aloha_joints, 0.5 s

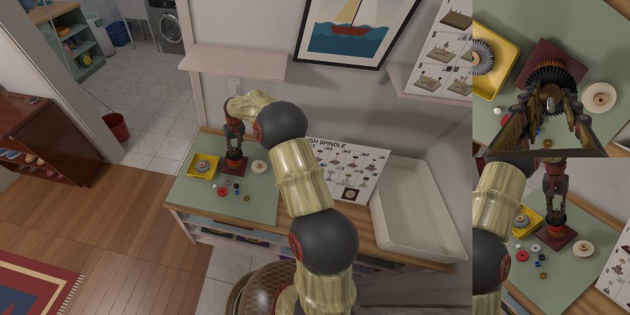R joints -19 35 25 67 -1 53 -4, 695 228 980, 0 -1 -100, 40 -92 1, 31. Torso joints 286. Camera 54 197 1769, 60 2 -80, 4 -100 0
[-0.333, 0.608, 0.435, 1.174, -0.010, 0.921, -0.073, 0.23, 0.286]

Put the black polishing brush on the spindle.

[-0.333, 0.650, 0.460, 1.167, -0.008, 0.859, -0.075, 0.16, 0.286]
